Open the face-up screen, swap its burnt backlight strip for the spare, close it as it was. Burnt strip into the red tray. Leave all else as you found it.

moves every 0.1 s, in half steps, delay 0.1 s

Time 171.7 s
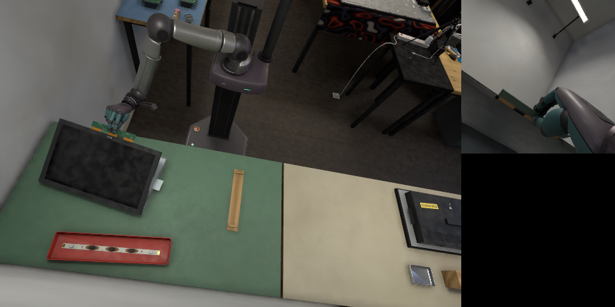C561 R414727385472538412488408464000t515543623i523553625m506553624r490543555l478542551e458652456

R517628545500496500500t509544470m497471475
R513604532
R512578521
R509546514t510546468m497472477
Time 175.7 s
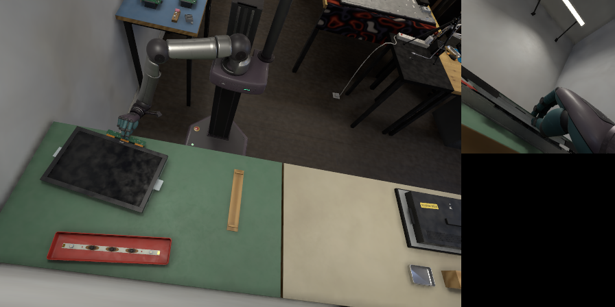C561 R418754393479536409492407465000t515541624i523552625m506552623r490543555l478542551e454679459

hold
R506496500503500497500
R504496501503502497500t508547466m498475481
R503496501503504497500
R499496503504506499500
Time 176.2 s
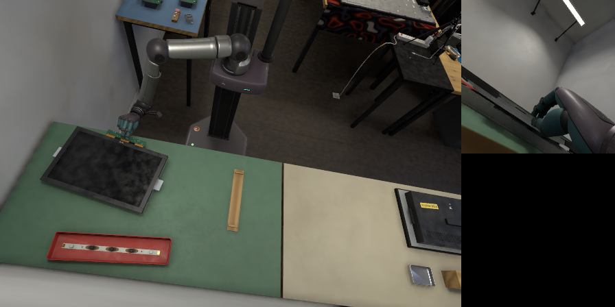C561 R418754393478536409491407465000t515541624i523552624m506552623r490543555l478542551e454678459

hold
R498498501504506499500
R496498501502506499500
R496498501502508499500t508548466i494475485m498475483
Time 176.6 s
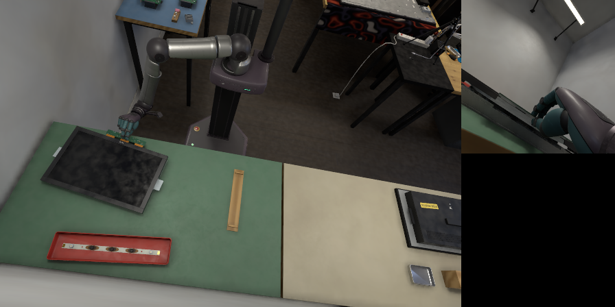C561 R418754393476536410490407465000t515541624i523552624m506552623r490543555l478542551e454678459

R495498504502510499500
R497498503502510499500
R497498503
R497498503502506499500
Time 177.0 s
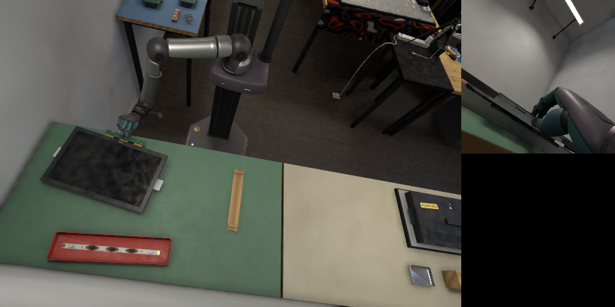C561 R416754393472536411488407466000t514541624i523552624m506552624r490543555l478542551e454678459

hold
hold
hold
hold
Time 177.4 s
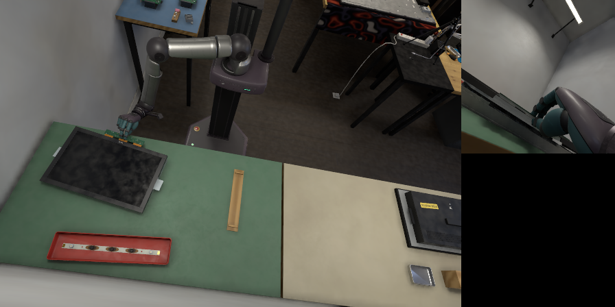C561 R416754393470536412487407466000t514541624i523552624m506552624r490543555l478542551e454678459

R499498504
R498498507
R499502509
R499504511504502501500
R501506508
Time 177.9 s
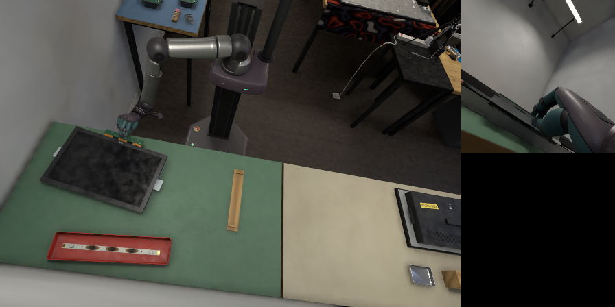C561 R415754394470536412487407466000t514541624i523552624m506552624r490543555l478542551e454678460

R501508508
R503510508502500499500
R502510506502496499500
hold
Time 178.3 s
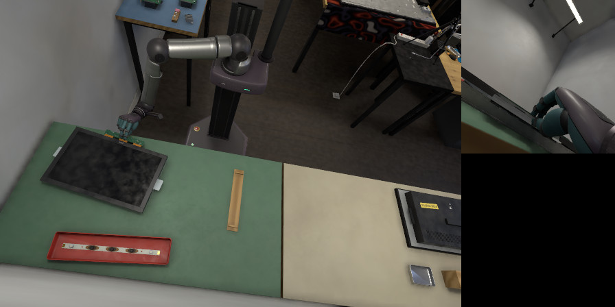C561 R415755394470536412488407466000t514541624i523552624m506553624r490543555l478542551e454679460

R501504504504496499500
hold
R501500504504498499500
hold
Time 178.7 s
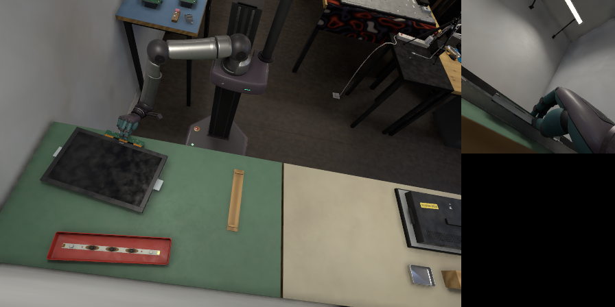C561 R415756394472536411489407466000t515541624i523552624m506553624r490543555l478542551e454680460

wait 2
R504500505
R506500504
R508500504504498499500
R510500503
Rt508548465m498476483
R507502502504498499500
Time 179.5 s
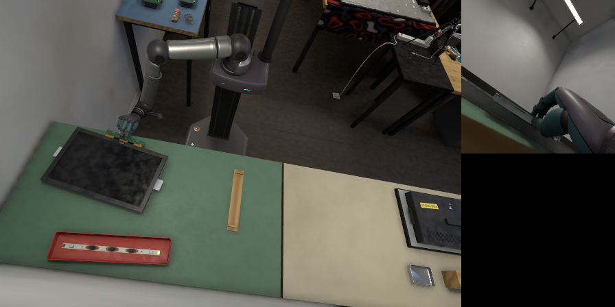C561 R416756394472536411489407466000t515541624i523552624m506552624r490543555l478542551e454681460

R505504502504496499500
R503506503
R501506504
R499504504
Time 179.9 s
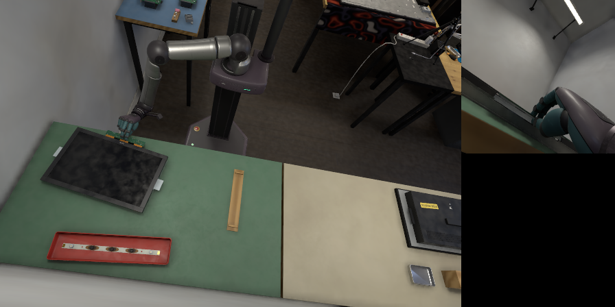C561 R416757394473536410489407466000t515541624i523552624m506553624r490543555l478542551e454681459

hold
hold
hold
R497500492
R495500485
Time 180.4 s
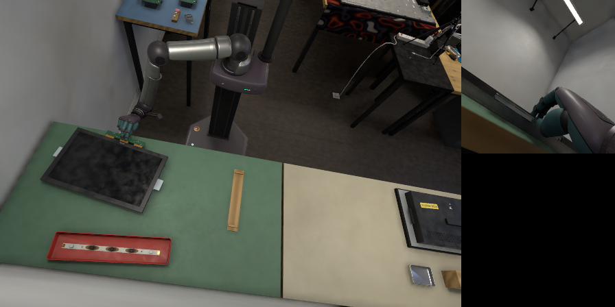C561 R416758394474535410490406466000t515541624i523552624m506553624r490543555l478542551e454682460

R493500479
R495500479
R497504486
R497506491i494476486m498477485
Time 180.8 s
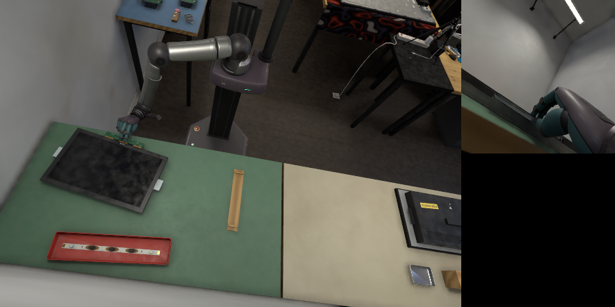C561 R415758392474536410490407466000t515540624i523551624m506552623r490543555l478542551e455683459

R496510493
R494510496
R492508501
R491506503
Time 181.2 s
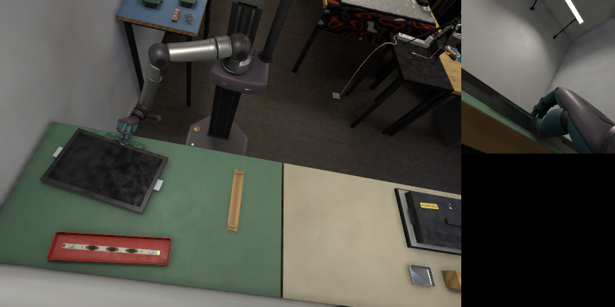C561 R415759392474535410489406466000t515540624i523551624m506552623r490543555l478542551e455685459

hold
R494502502
R502502499
R508502497
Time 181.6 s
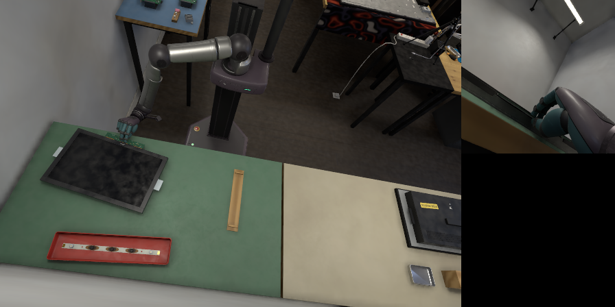C561 R415760392474535410490406466000t515540624i523552625m506553624r490543555l478542551e455685459

R509502497
R508502497
R504502499t507549464m498477485
R497500499
R496498499
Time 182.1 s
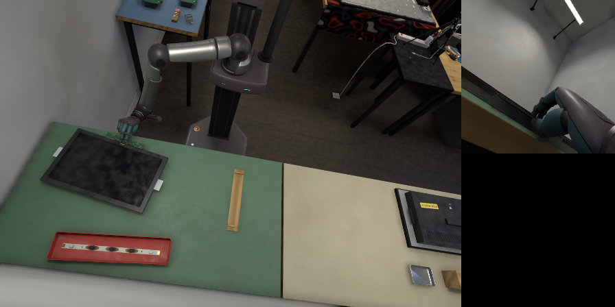C561 R415760392474535410490406467000t515540624i523552625m506553624r490543555l478542551e455685458

hold
hold
hold
R503498501500500500500m498478486
hold
